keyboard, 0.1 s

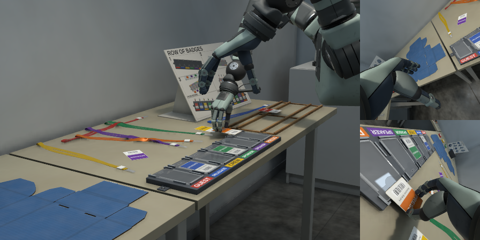R 132 394 1481, -5 100 3, -57 -1 -82, 39, tips 12 11 105, 20 62 105, 6 64 106, -8 36 47. L 94 157 880, 0 100 0, 98 0 -21, 81, tips 13 10 103, 18 -89 104, 3 -90 105, -11 -90 102. Base. Camera 427, 0 24 97, 100 2 0

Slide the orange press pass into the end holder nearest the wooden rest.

R> d1 f1 s1 x15
